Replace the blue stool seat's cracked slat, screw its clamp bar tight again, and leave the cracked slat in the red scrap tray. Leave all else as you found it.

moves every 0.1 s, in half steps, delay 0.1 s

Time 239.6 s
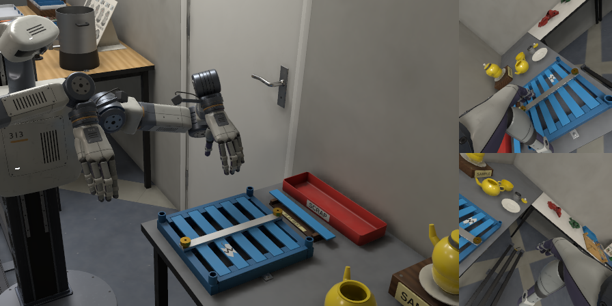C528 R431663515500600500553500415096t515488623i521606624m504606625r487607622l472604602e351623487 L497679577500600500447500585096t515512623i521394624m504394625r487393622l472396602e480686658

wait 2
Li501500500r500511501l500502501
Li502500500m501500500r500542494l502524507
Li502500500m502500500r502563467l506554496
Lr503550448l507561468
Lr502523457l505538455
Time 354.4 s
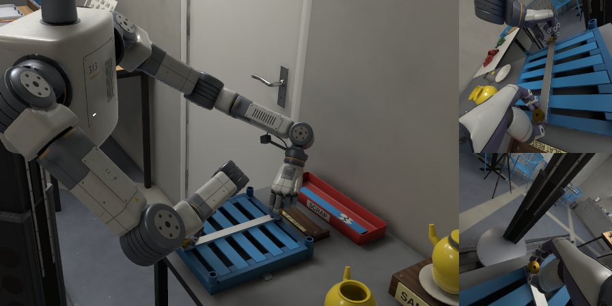C528 R479711526500600499411500546019t516530624i524565625m506565625r490540559l479540553e465655448 L542711566500600501518499598034t515478624i523429625m506429625r490460563l479461558e479644623

R500500503500614500500t501524492i498488496m500490496r500501498 L498498501499384498500r500500502
R500500503500606500500l500501499 L497500500499394498500r500500502e432504553
R501500504502596499500t501524491r499501499l500501499 L499500498499402498500
R501500504502590499500r499501499 L499500498497408497500
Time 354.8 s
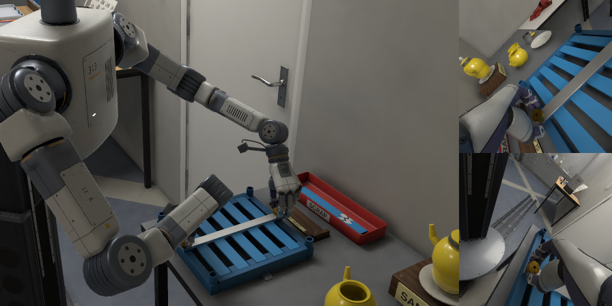C528 R479711526499600499463500593019t516530624i525564625m506564625r490541557l478541552e451660435 L541711566499600501449499586034t515478624i523429625m506429625r490460565l479461559e467644634

R501500504502588499500 L500500497499410498500
R501500504500592500500 L500500500500408500500e453552479
R502500506499596498500 L503502500500404500500
R502500506499606498500e382556531 L501502502500392500500
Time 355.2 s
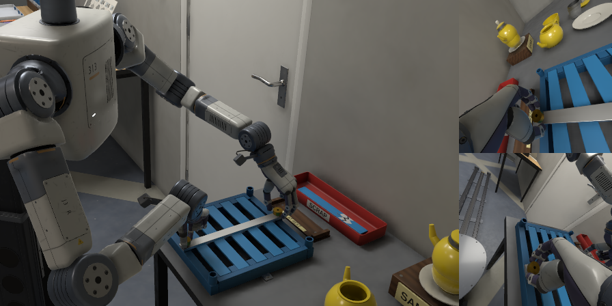C528 R478711526499600500522500598019t516530624i524564625m506564624r490542556l478541551e436666431 L541711566500600500410500543034t515478624i523429625m506429625r490460566l479461559e459652632

R502500506500618497500 L501502502500380500500
R504500505500628497500 L501502502500370500500
R504498505499634498500 L501502502501366502500
R505500503497634500500i498491497r500501499 L501502502501366502500e522554353
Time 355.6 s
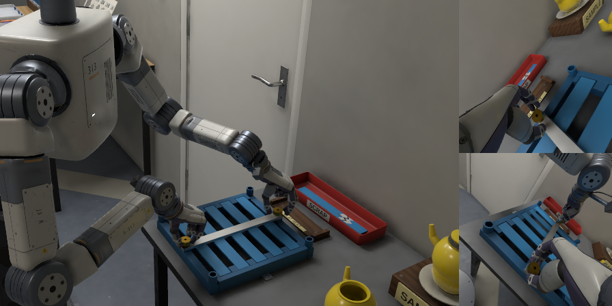C528 R478711527499600501585500553019t514529624i524563625m506564624r490542556l478541551e410677447 L541711566501600499406500465034t515478624i523429625m506429625r490460566l479461559e454668612

R505500503497636500500e394514666 L500502500503366503500t500499500i500501500m500502500
R504500502496634498500e435498658 L502502499503368503500t500491500i500509500m500505500
R504498502496632498500t504523492i498492498m500492497e500496623 L500502497503368503500
R504498502496602498500t502510498i499497499m500496499e539500574 L499502496503398503500t499500500i500504500m500505500
